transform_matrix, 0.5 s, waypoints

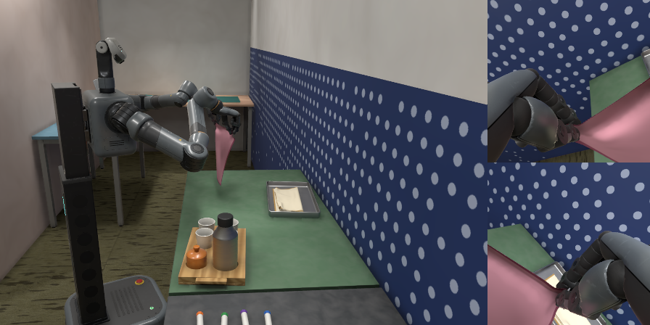R 572 -141 322, 20 -1 -98, 98 -8 20, 0, tips 17 36 124, 24 51 125, 6 47 124, -14 43 56. L 591 93 318, 20 -2 -98, -98 9 -20, 0, tips 16 -41 124, 24 -52 126, 6 -50 124, -14 -43 56. Base. Camera -230 -1704 736, 46 83 -31, 88 -48 2
right matrix: 0.083 0.976 0.201 0.572 0.997 -0.083 -0.008 -0.141 0.009 0.201 -0.980 0.322; gripper: 0.000; thumb: 0.017 0.036 0.124; index: 0.024 0.051 0.125; middle: 0.006 0.047 0.124; ring: -0.014 0.043 0.056
left matrix: -0.093 -0.975 0.200 0.591 -0.996 0.091 -0.019 0.093 0.000 -0.201 -0.980 0.318; gripper: 0.000; thumb: 0.016 -0.041 0.124; index: 0.024 -0.052 0.126; middle: 0.006 -0.050 0.124; ring: -0.014 -0.043 0.056
base: 0.000 0.000 0.000

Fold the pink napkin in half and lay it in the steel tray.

right matrix: 0.083 0.976 0.200 0.572 0.997 -0.083 -0.010 -0.140 0.007 0.200 -0.980 0.322; thumb: 0.018 0.049 0.120; index: 0.023 0.043 0.123; middle: 0.006 0.042 0.121; ring: -0.013 0.043 0.057
left matrix: -0.101 -0.975 0.199 0.592 -0.995 0.099 -0.019 0.095 -0.001 -0.200 -0.980 0.318; thumb: 0.019 -0.053 0.120; index: 0.023 -0.043 0.123; middle: 0.006 -0.047 0.123; ring: -0.013 -0.043 0.056
base: 0.095 0.012 0.258
